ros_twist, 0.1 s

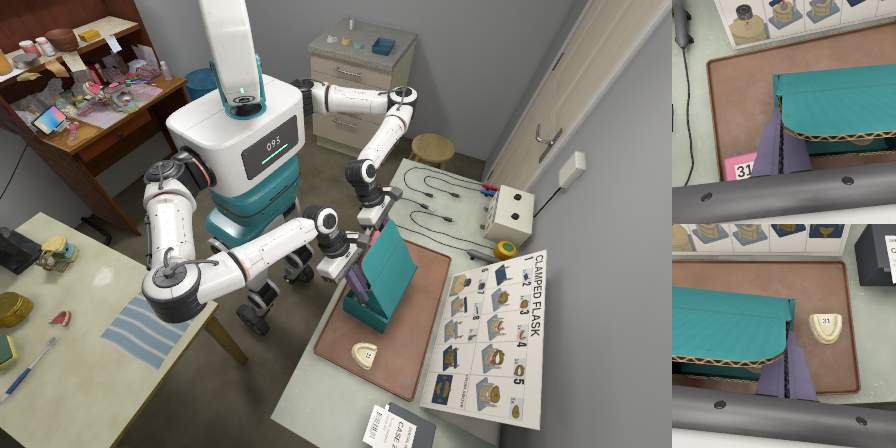R 527 -112 152, 53 3 -85, 1 -100 -2, 2. L 517 68 153, 53 3 -85, 10 -99 3, 2. Base. Camera 639 -439 881, -33 51 -79, 82 58 3

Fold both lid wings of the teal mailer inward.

right_twist: {linear: {x: -0.040, y: -0.010, z: -0.069}, angular: {x: 0.03, y: -0.74, z: -0.07}}
right_gripper: {position: 0.000}
left_twist: {linear: {x: -0.042, y: -0.011, z: -0.060}, angular: {x: 0.03, y: -0.74, z: -0.06}}
left_gripper: {position: 0.000}
cmd_vel: {linear: {x: 0.000, y: 0.000}, angular: {z: 0.00}}
